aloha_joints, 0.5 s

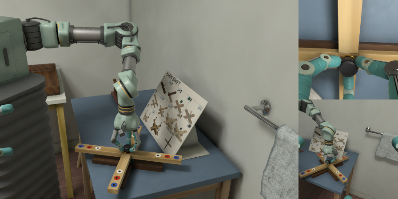R joints 14 30 27 134 -105 95 -118, 390 -200 1168, 43 90 -7, 82 -42 -39, 142, tips 0 -82 147, 71 41 147, -71 41 147. L joints 92 41 -120 106 -118 73 -85, 462 225 864, 1 0 -100, -66 -75 -1, 26, tips 0 21 145, 18 -11 145, -19 -10 145. Torso joints 416. Base. Camera 929 -555 1477, -40 82 -42, 89 45 2
[1.603, 0.714, -2.095, 1.851, -2.058, 1.271, -1.475, 0.18, 0.000, 0.021, 0.145, 0.018, -0.011, 0.145, -0.019, -0.010, 0.145, 0.247, 0.516, 0.471, 2.337, -1.833, 1.666, -2.059, 1.00, 0.000, -0.082, 0.147, 0.071, 0.041, 0.147, -0.071, 0.041, 0.147, 0.416, 0.000, 0.000, 0.000]

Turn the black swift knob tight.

[1.621, 0.701, -2.137, 1.845, -2.033, 1.224, -1.755, 0.08, 0.000, 0.005, 0.138, -0.005, 0.003, 0.131, 0.006, 0.001, 0.131, 0.248, 0.517, 0.470, 2.336, -1.833, 1.666, -2.059, 1.00, 0.000, -0.082, 0.147, 0.071, 0.041, 0.147, -0.071, 0.041, 0.147, 0.416, 0.000, 0.000, -0.001]
